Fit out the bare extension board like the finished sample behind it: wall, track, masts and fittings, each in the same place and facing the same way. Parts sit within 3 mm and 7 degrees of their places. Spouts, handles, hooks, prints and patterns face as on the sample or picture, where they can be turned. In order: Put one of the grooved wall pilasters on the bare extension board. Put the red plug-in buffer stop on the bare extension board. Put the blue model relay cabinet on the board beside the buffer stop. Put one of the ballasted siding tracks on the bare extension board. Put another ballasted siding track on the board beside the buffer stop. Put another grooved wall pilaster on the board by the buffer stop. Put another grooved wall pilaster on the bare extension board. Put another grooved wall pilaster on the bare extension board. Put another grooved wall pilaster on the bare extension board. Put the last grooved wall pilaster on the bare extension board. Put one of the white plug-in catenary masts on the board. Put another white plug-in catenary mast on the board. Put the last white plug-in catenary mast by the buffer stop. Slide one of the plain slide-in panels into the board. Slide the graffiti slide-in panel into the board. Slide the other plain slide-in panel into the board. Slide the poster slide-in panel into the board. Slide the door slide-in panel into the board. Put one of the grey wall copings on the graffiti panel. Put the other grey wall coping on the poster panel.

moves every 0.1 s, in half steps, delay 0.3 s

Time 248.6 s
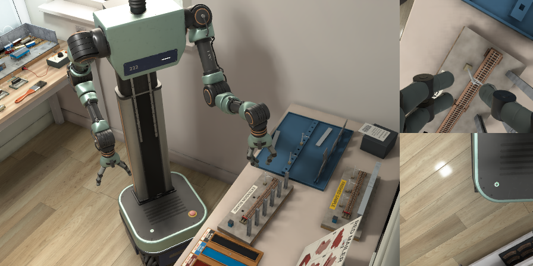C540 R388872613500600500589500546126t500425646i512574647m488574647e360765669 L553810568511599498599489487024t500521645i512480647m488480647e513776637

L570506579498502508500
L570506579498502508500
L569506577496500509500
L568506579496500509500
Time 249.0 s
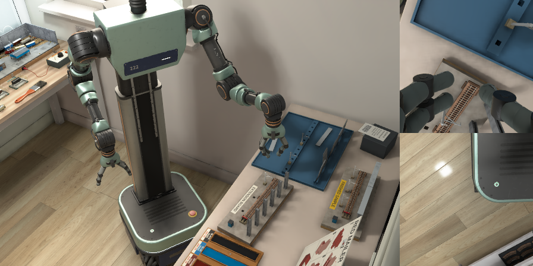C540 R389872613500600500589500546126t500425646i512574647m488574647e360765669 L568812584505600497599495487024t500521645i512480647m488480647e529776653

L568506579498500508500
L567506576498500508500
L567506576498502508500
L567506576498502508500
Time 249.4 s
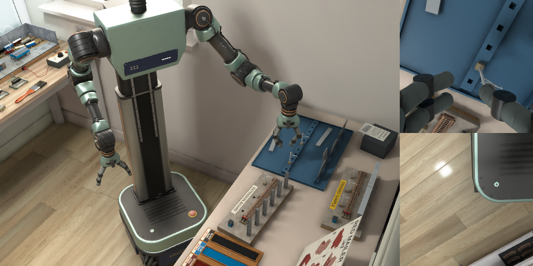C540 R389872613500600500589500546126t500425646i512574647m488574647e360765669 L581814599499600494599500486024t500521645i512480647m488480647e540771667

L563506571496500507500
L557504564497500505500
L542502550500500504500
L526500533500500504500
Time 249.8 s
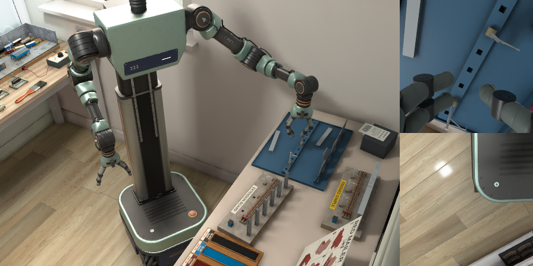C540 R389872613500600500589500546126t500425646i512574647m488574647e360765669 L596815615493600493599506486024t500521645i512480647m488480647e551761681

L513500515
L503498504
hold
hold
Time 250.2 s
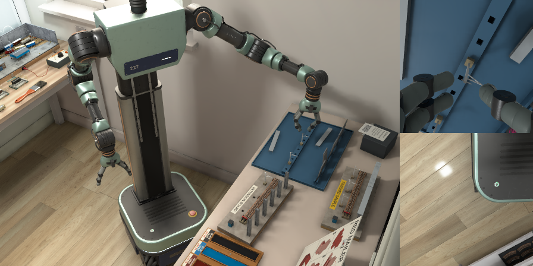C540 R389872613500600500589500546126t500425646i512574647m488574647e360765669 L604816624489599492598510486024t500521645i512480647m488480647e556755686

hold
hold
L496498498
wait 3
L496512500
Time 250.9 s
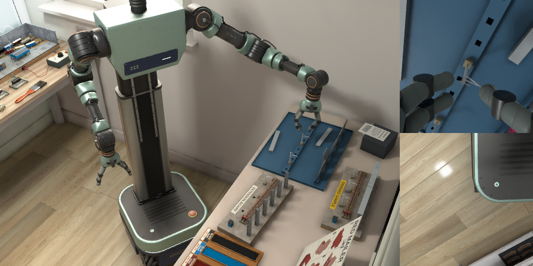C540 R389872613500600500589500546126t500425646i512574647m488574647e360765669 L604816624489599492598510486024t500521645i512480647m488480647e556755686

L496532500
L496554498
L497564496
L494564495499500497500
L493552492
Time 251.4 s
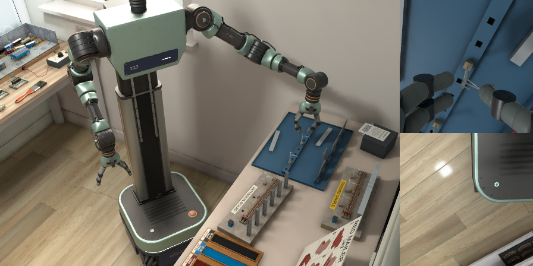C540 R389872613500600500589500546126t500425646i512574647m488574647e360765669 L604821624489599492598510485024t500521645i512480647m488480647e554758684

L491538491
L493524492
L494512495
L496502498500500500500
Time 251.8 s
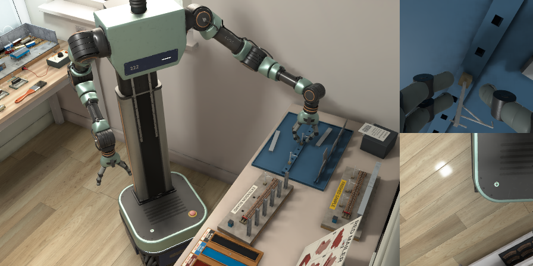C540 R389872613500600500589500546126t500425646i512574647m488574647e360765669 L603834623490599492599509486024t500521645i512480647m488480647e550762679

hold
hold
hold
Lt500497501i500503501
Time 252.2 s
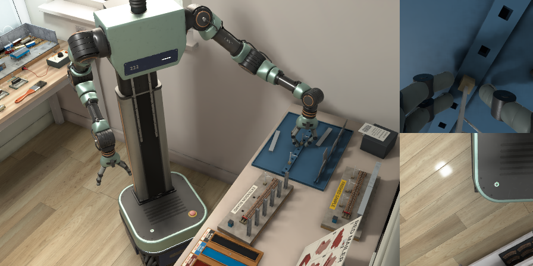C540 R389872613500600500589500546126t500425646i512574647m488574647e360765669 L602837622490599492599509485024t500521645i512480647m488480647e550763677

Lt500494499i500507498
Lt500493499
Lt500493498i500507498
Lt500493499i500507498
Lt500494499
Lt500495499i500506497
